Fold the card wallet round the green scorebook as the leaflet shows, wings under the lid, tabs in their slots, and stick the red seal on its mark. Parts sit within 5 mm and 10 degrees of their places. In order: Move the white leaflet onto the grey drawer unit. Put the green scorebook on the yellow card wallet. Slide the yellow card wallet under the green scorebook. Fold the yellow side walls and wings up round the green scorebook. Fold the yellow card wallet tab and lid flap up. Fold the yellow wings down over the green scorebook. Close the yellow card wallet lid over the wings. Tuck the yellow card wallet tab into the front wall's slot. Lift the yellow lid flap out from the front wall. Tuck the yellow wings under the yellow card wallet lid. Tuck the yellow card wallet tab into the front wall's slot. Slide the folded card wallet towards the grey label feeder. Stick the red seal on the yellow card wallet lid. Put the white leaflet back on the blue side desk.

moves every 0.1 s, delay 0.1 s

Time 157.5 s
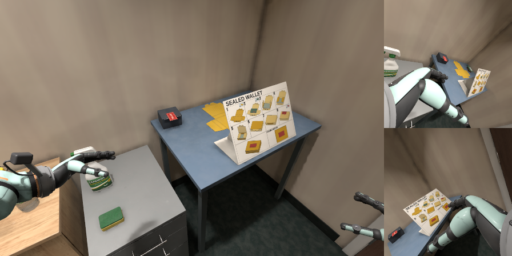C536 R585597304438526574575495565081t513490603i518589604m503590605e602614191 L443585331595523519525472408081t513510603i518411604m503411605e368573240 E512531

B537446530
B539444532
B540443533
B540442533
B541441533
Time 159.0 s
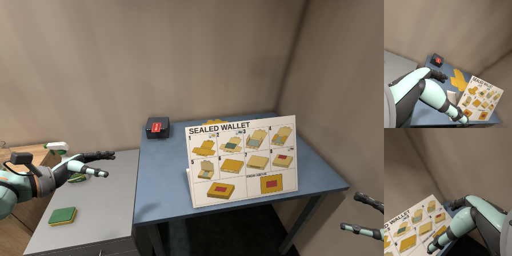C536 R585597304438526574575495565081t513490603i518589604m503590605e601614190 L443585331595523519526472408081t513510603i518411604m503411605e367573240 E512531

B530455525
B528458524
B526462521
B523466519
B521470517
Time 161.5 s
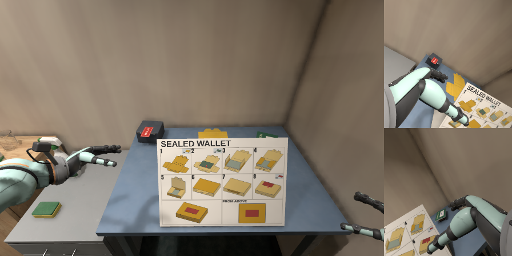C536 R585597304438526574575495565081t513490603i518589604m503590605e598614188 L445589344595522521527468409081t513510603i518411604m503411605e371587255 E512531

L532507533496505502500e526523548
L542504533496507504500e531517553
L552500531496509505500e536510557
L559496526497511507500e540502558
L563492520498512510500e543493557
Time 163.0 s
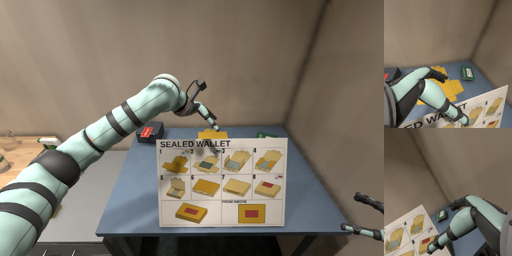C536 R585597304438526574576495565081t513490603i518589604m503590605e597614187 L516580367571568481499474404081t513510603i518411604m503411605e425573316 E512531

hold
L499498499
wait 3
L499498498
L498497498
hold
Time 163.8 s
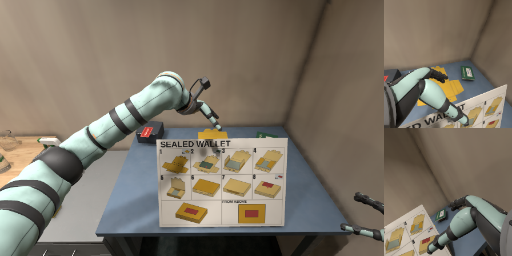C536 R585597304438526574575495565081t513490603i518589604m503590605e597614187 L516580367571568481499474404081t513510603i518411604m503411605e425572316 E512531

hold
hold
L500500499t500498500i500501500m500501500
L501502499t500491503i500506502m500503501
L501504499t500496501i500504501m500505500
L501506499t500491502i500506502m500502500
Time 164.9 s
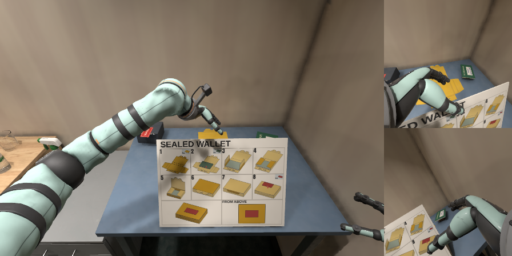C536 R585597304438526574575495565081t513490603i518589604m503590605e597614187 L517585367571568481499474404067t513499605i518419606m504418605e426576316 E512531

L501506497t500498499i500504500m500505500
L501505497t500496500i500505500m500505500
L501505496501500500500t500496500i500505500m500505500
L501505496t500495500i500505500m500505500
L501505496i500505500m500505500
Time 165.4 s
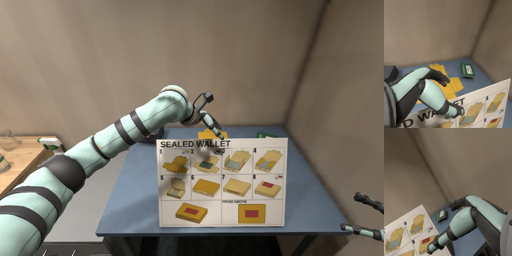C536 R585597304438526574575495565081t513490603i518589604m503590605e597614187 L518589365571568482499475403057t513495605i518426605m504426605e426578315 E512531

L500506496t500496500i500505500m500505500
L500506496t500496500i500505500m500505500
L501505495t500496500i500505500m500505500
L501505495t500496500i500505500m500505500
L500506495t500496500i500505500m500505500
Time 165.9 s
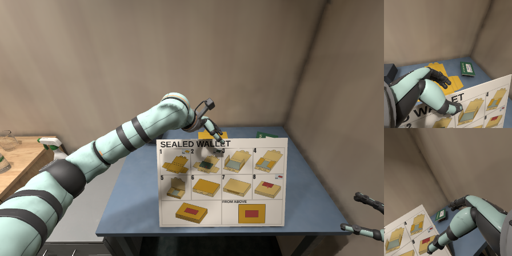C536 R585597304438526574575495565081t513490603i518589604m503590605e597614187 L519593363571568482499474403043t513489605i518433605m504434605e426581314 E512531

L500506496t500496500i500505500m500505500
L500504496t500496500i500505500m500505500
L500503496t500496500i500505500m500505500
L500502497t500496500
Lt500495500
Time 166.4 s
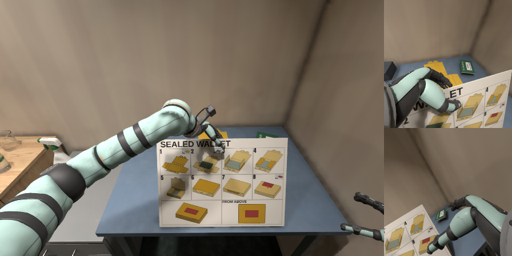C536 R585597304438526574575495565081t513490603i518589604m503590605e597614187 L520596362571568482499474403030t513484605i518441605m504441605e425583313 E512531

L499499499t500498500i500502500
L499499499t500492498i500506499m500503499
Lt500498500i500501500m500501500
Li500498500m500499500
Lt500500501i500501501m500502501
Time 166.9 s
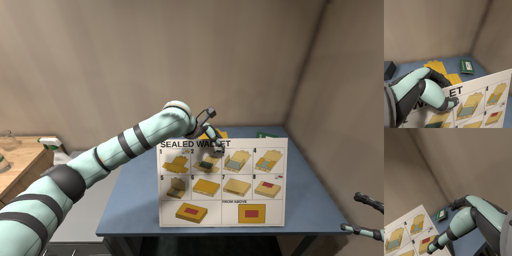C536 R585597304438526574575495565081t513490603i518589604m503590605e597614187 L520596362571568481499474403022t513478604i518444605m504443605e425583313 E512531

Lt500496500i500504500m500504500
Lt500495500i500505500m500505500
Lt500495500i500506500m500506500
Lt500496500i500505500m500505500
Lt500496500i500506500m500505500
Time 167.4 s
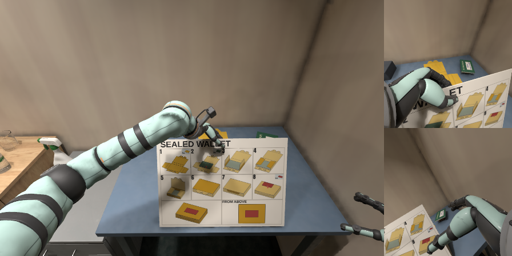C536 R585597304438526574575495565081t513490603i518589604m503590605e597614187 L520596362571568481499474403010t513473605i518451606m504450606e425583313 E512531

Lt500495500i500506500m500505500
Lt500495500i500506500m500505500
Lt499495500i500501499m500505500
Lt499498500i500501499m500502500
Lt501488495i499512495m500503497
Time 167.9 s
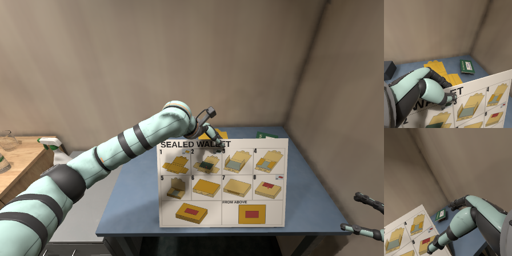C536 R585597304438526574575495565081t513490603i518589604m503590605e597614187 L520596362571568481499474403001t513468605i518454606m504456606e425583313 E512531

Lt503476488i498520491m500507495
Lt504469481i498525487m500511493
Lt504470482m501510494
Li497525487
hold
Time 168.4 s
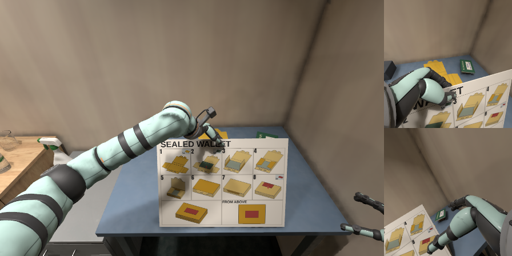C536 R585597304438526574575495565081t513490603i518589604m503590605e597614187 L520597361571568481499474403000t514465603i518456606m504457604e425583313 E512531

Lt503471483
L499497497
L498491487
L497481477
L494466479
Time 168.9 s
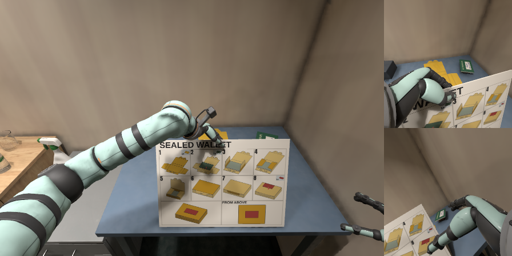C536 R585597304438526574575496565081t513490603i518589604m503590605e597614187 L519593356571568482500474403000t513466604i518457606m502457604e423582313 E512531

L489454485
L481451487
L474454486t506469482i498521488
L466458485
L461463485499500500500
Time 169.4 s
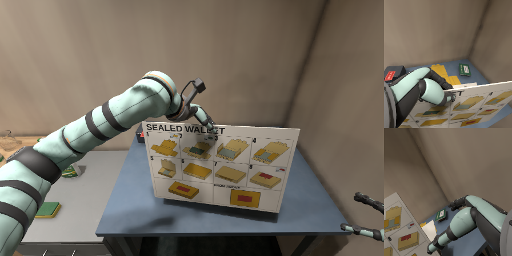C536 R585597304438526574575496565081t513490603i518589604m503590605e597614187 L508570349571568482500475403000t510467604i517459605m502456605e412567313 E512531

L457467485499496500500
L455471486500491500500
L454475486500487500500e463478478
L453477485499485500500e465477474
L451479486499485501500
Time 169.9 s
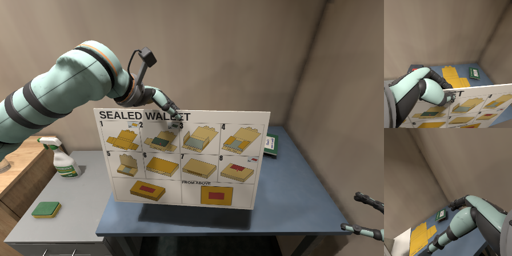C537 R585597304438526574575495566081t513490603i518589604m503590605e598614187 L484556342573568496518475405000t510467604i517459605m502456605e392554302 E512531

L450481486500485501500t508469482m502512493
L450484486500484500500
L450485487499484500500
L455488489499486500500e476471448
L461491490499488501500e485461443
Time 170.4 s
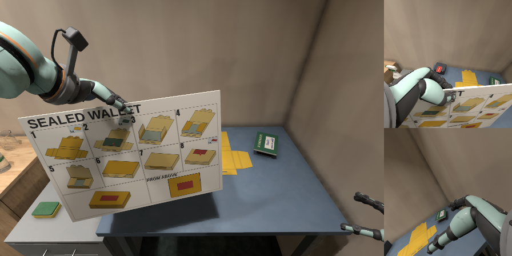C536 R585597304438526574575495566081t513490603i518589604m503590605e598614188 L457548337572568517544474414000t511467604i517459605m504456605e374539277 E512531

L464493491499488502500e498435425
L458492490500486501500e513432417
L450490489501484500500
L447492489500484499500t509469482m500512494
L447496491500484500500e507494459
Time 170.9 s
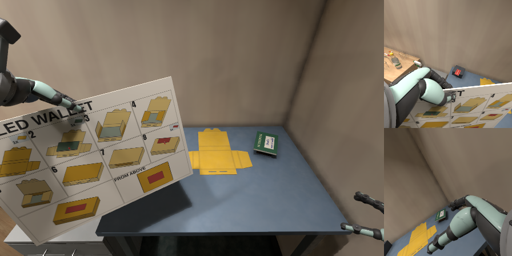C536 R585597304438526574575495565081t513490603i518589604m503590605e598614188 L432545333565568535565474429000t511467604i517459605m504455605e378512238 E512531

L447500493500483501500e499507471
L448504495499483501500e495514479
L450508496499484501500e494517485
L458509497500486501500e496512489
L478505499500492501500
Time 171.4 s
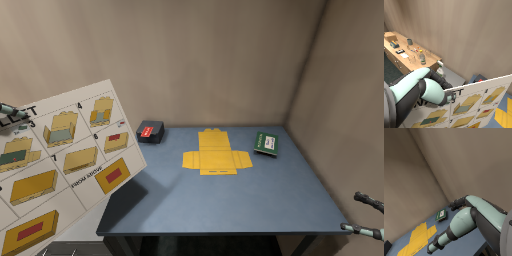C536 R585597304438526574575495565081t513490603i518589604m503590605e598614188 L405549331552568552583474451000t513467604i517458605m501458604e377519226 E512531

L494500499
L501498500499499501500
hold
hold
L500498499
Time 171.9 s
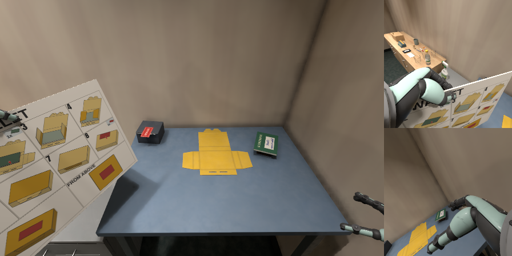C536 R585597304438526574575495565081t513490603i518589604m503590605e598614188 L403550331550568553585474453000t513467604i517458605m501458604e377519226 E512531

hold
hold
L501498499
hold
hold
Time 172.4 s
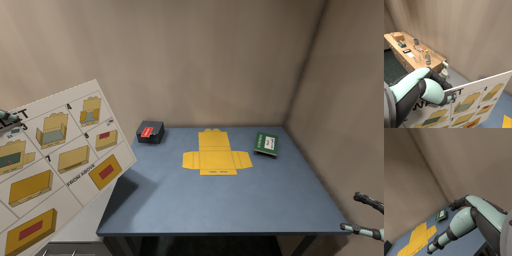C536 R585597304438526574575495565081t513490603i518589604m503590605e598614188 L403550331550568553585474453000t513467604i517458605m501458604e377519226 E512531

hold
L501498511500495500500t506468482
L500499525500490500500
L498501538500488500500
L495502547500488500500
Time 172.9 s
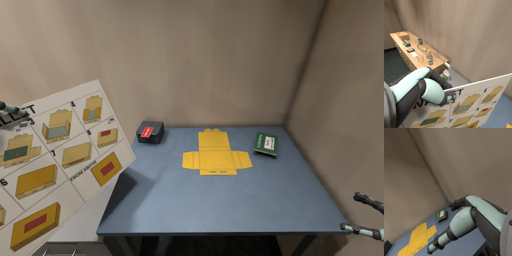C536 R585597305438526574576495565081t513490603i518589604m503590605e598614188 L403550341543569558590474464000t512467604i517458605m501458604e376517239 E512531

L492504549501488500500
L487507548501487500500
L483512544501487500500
L480517539501487500500
L478524533501487501500
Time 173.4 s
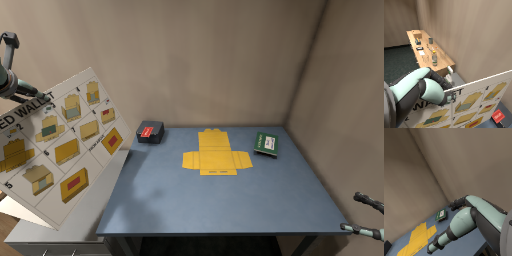C536 R585597304438526574575495565081t513490603i518589604m503590605e598614188 L394557367529569566595473486000t512467604i517458605m501458605e373531267 E512531

L478529527502488501500
L484525517502491500500
L490519507501493500500e502508509
L493516503500495501500e502505507
L496514504500496501500e502513510
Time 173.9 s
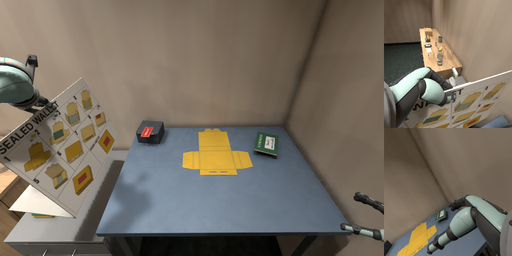C536 R585597304438526574575495565081t513490603i518589604m503590605e598614187 L385571376518569570597474500000t512467604i517458605m501458605e374539276 E512531

L496516505501496500500e499533510
L489528504501496500500e497535506
L485542502500498500500e498526500
L489547501
L493549499
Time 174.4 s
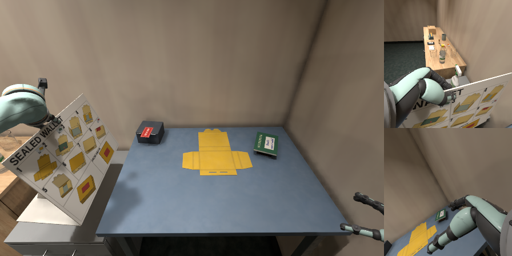C536 R585598304438526574575495565081t513490603i518589604m503590605e598614187 L380591379515569571596474505000t512467604i517458605m501458604e374555278 E512531

L496549497e500529499
L499549496e501537497
L501549495e503538497
L502548494e505536497
L503543494e507533497
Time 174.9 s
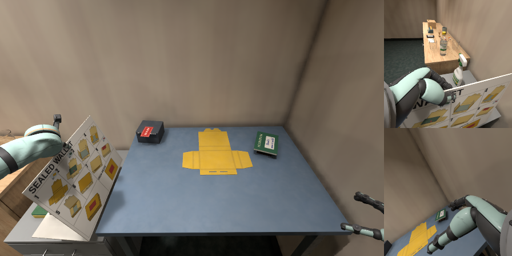C537 R585597304438526574575495565081t513490603i518589604m503590605e598614187 L379619377515569571596474505000t512467604i517458605m501458604e375572277 E512531

L503535495t506467481e507527497
L504525496e507523497
L503517496e506521497
L500511498e505517497
L496509498e505514497
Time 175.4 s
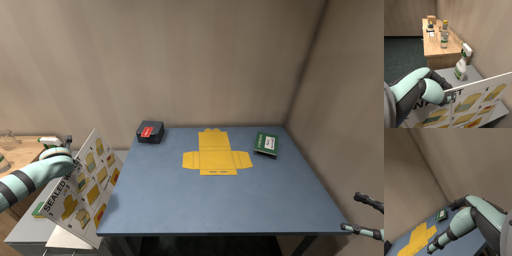C537 R585597304438526574575495565081t513490603i518589604m503590605e598614188 L379633376515569571596474505000t512467604i517458605m501458605e378585275 E512531

L486508499e505513496
L475509500e505515495
L470512500e506516496
L471512499e505512498
L482507499
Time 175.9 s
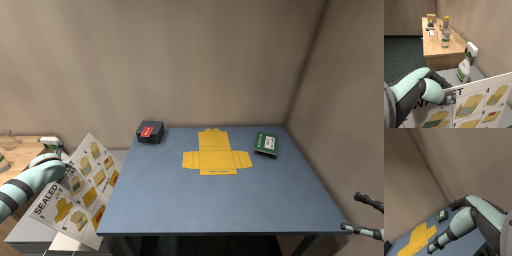C536 R585597304438526574575495565081t513490603i518589604m503590605e598614188 L367640377515569571596474505000t513467604i517457606m501458604e381592273 E512531

L494502499i498523487m503510494
hold
hold
hold
hold
Lt502481492i499514494m502506497
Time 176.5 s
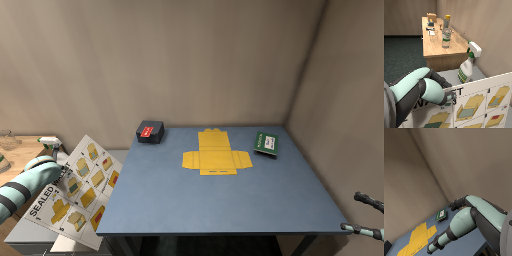C536 R585597304438526574575495565081t513490603i518589604m503590605e598614188 L365641377515569571596474505000t513466604i518457606m502458604e381593273 E512531

Lt500498500i500501500m500501500
Lt500501500i501499500m500499500
Lt501501500i502499500m499499500
Lt501501499i501496500m500498499
Lt501501499i500497499m499497499
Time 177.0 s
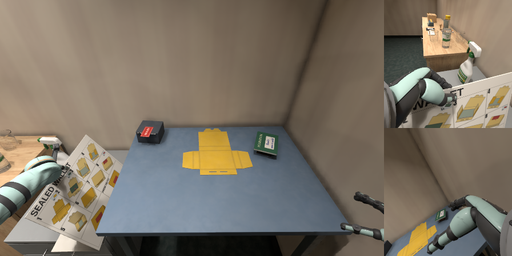C536 R585597304438526574575495565081t513490603i518589604m503590605e598614188 L365641377515569571596474505002t513470605i517455606m502456605e381593273 E512531

Lt500507499i500491499m500491500
Lt500512500i500487497m500487501
Lt500509500i501488499m501488501
Lt500504501m502493501
L500498499i500498501
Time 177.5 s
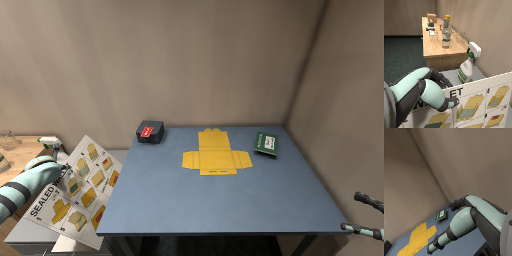C536 R585597304438526574575495565081t513490603i518589604m503590605e598614188 L365641377515569571596474505025t513480604i518441604m502442605e381593273 E512531

Lm501499500
hold
hold
L498492498
L491480497
L489471494
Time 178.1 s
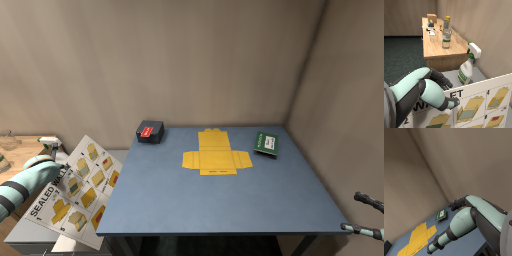C536 R585597304438526574575495565081t513490603i518589604m503590605e598614188 L363637376515569571596474505026t513480605i517441605m503441605e379591272 E512531

L492466491
L498464489
L506465487e487480489
L509472489e490483491
L506485494
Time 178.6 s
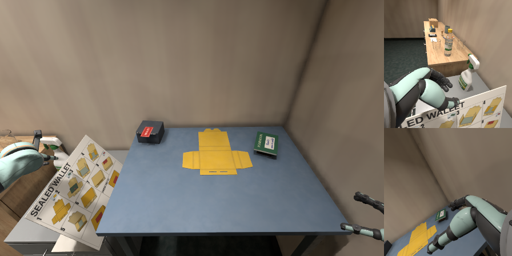C536 R585597304438526574575495565081t513490603i518589604m503590605e598614188 L363620371515568571597474505026t513480605i517441605m503441605e373581267 E512531

L502495498
hold
hold
L503497500500501500500
L518493502498508500500
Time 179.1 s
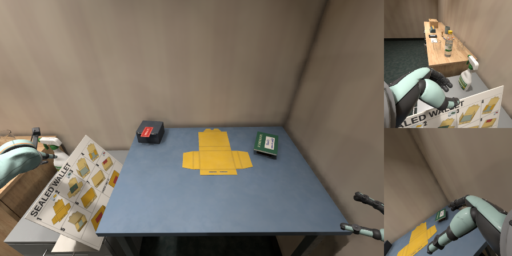C536 R585597304438526574575495565081t513490603i518589604m503590605e598614188 L364619371515569571596474504026t513480605i517441605m503441605e372581267 E512531

L546487504494521500500
L577479502490535501500
L602472493488549502500e501488511
L615468476488560505500e501487512
L613467457491565507500e500483511
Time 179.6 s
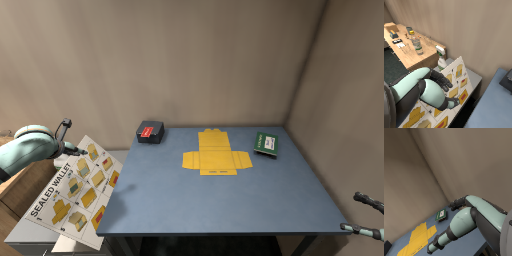C536 R585597304438526574575495565081t513490603i518589604m503590605e598614188 L409609367550580532578474442026t513480605i517441605m503441605e373575272 E512531

L599470444493564508500e500483510
L575476442495557507500
L549483451497543505500
L526490469498525502500
L510496487499511500500
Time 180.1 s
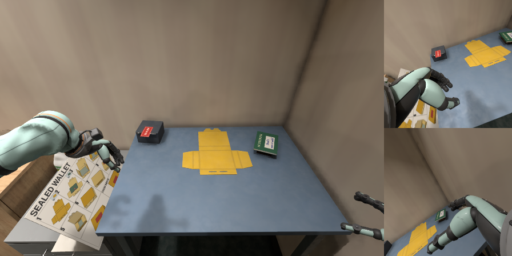C536 R585597304438526574575495565081t513490603i518589604m503590605e598614188 L444598340544588481509475404026t513480605i517441605m503441605e373568276 E512531

hold
hold
hold
hold
L501500499500502500500
